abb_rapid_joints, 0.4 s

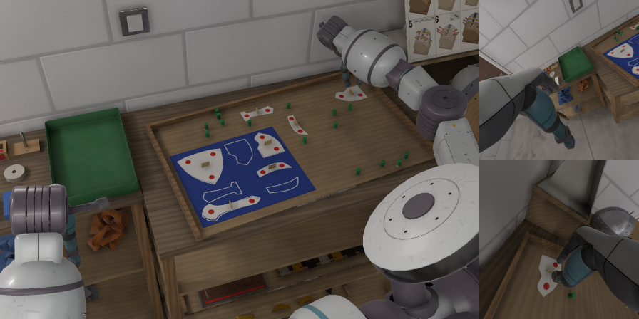R joints 131 30 -99 41 64 -106 112, 954 -490 68, 0 1 -100, -28 -96 -1, 10, tips 22 37 153, 23 80 155, 9 55 93. L joints 43 86 34 111 88 -95 19, 561 563 310, 0 0 -100, -100 0 0, 119, tips 21 14 152, 30 -130 154, 6 -130 154. Torso joints 294. Base. Camera -179 544 1221, 61 -32 -72, -45 -89 1
T_ROB_R: MoveAbsJ [131.1,30.4,-98.6,41.5,64.2,-105.7,112.1], vmax, fine, tool0;
T_ROB_R: g_MoveTo 9.9;
T_ROB_R: Set_thumb [21.7,36.8,153.0];
T_ROB_R: Set_index [23.3,79.5,154.9];
T_ROB_R: Set_middle [8.7,54.7,92.7];
T_ROB_L: MoveAbsJ [42.7,86.2,34.2,110.8,88.4,-95.3,18.6], vmax, fine, tool0;
T_ROB_L: g_MoveTo 119.0;
T_ROB_L: Set_thumb [21.4,13.5,151.9];
T_ROB_L: Set_index [29.9,-129.6,153.6];
T_ROB_L: Set_middle [5.8,-130.1,154.5];
Set_torso [294.4];
Set_base [0.0,0.0,0.0];

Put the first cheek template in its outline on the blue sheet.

T_ROB_R: MoveAbsJ [130.4,30.3,-98.7,41.6,63.5,-104.8,112.4], vmax, fine, tool0;
T_ROB_R: Set_thumb [21.6,37.2,152.9];
T_ROB_R: Set_index [23.0,79.9,154.6];
T_ROB_R: Set_middle [8.7,54.6,92.2];
T_ROB_L: MoveAbsJ [42.7,86.2,34.2,110.8,88.4,-95.3,18.7], vmax, fine, tool0;
Set_base [0.1,-0.1,0.0];
